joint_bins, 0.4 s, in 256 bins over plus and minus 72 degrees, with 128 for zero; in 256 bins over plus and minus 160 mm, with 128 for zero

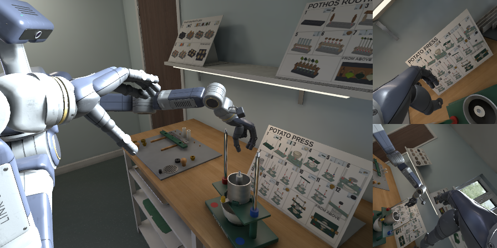R joints 81 70 -5 102 118 -102 -34, 321 -360 539, 67 23 -71, 36 73 58, 96, tips 15 -12 123, 21 106 124, 4 106 125, -13 107 122, -28 104 102. L joints -16 88 -67 27 42 -73 54, 700 -72 268, -1 -5 -100, -99 -16 2, 31, tips 14 -24 124, 23 -70 125, 7 -70 125, -10 -41 66, -21 -39 60. Torso joints 709. Base. Camera 300 -756 675, 24 90 -37, 96 -28 -6

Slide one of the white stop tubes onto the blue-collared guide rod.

128 128 128 128 128 128 128 255 128 128 128 128 128 128 128 128 128 128 128 128 128 128 128 156 118 124 159 125 124 148 82 128 128 128 128 128 128 128 128 128 128 128 128 128 128 128 128 128 128 128
